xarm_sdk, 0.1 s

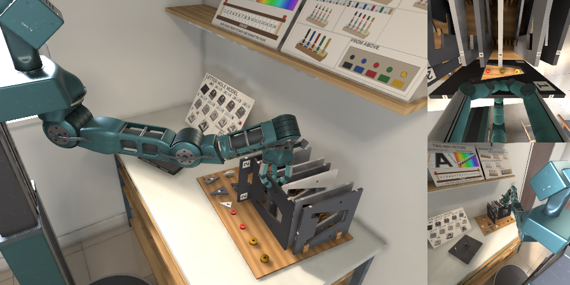R 583 -317 1086, 0 -1 -100, -61 -79 0, 2, tips 0 -6 149, 6 3 150, -13 8 153. Base. Camera 45 -846 1713, 43 72 -55, 86 -51 1
arm.set_servo_cartesian([583.3, -317.2, 1085.9, 179.7, -0.2, -37.4])
arm.set_gripper_position(9)
arm.move_thumb(0.0, -5.8, 148.8)
arm.move_index(5.6, 3.2, 149.5)
arm.move_middle(-13.0, 7.5, 152.6)
base.move(0.0, 0.0, 0.0)

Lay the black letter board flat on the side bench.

arm.set_servo_cartesian([582.3, -318.3, 1087.8, 179.8, -0.2, -37.4])
arm.set_gripper_position(218)
arm.move_thumb(0.0, 18.4, 130.0)
arm.move_index(-26.8, -15.5, 116.8)
arm.move_middle(28.0, -16.5, 114.7)
